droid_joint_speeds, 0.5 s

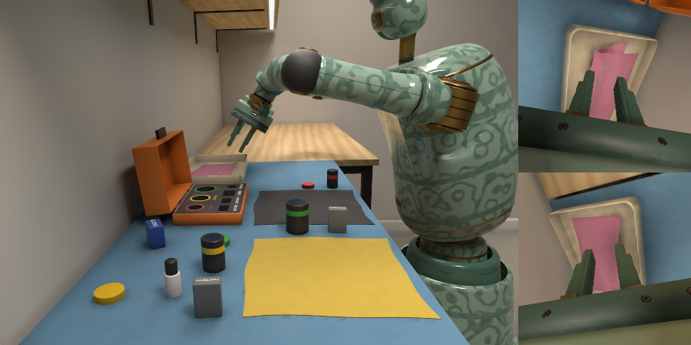R joints 114 48 -85 108 -139 96 -61, 640 -209 895, 51 4 -86, -86 -5 -51, 26. L joints 125 13 -98 93 -136 98 -34, 631 12 894, 51 4 -86, 86 5 51, 26. Torso joints 139. Base. Camera 452 1104 1087, 10 -96 -24, -99 -10 -3

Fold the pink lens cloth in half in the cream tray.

[0.32, 0.04, 0.08, 0.10, 0.09, 0.23, -0.08, 0.76, 0.31, 0.03, 0.10, 0.09, 0.10, 0.17, -0.07, 0.76, -0.090, 0.000, 0.000, 0.000]
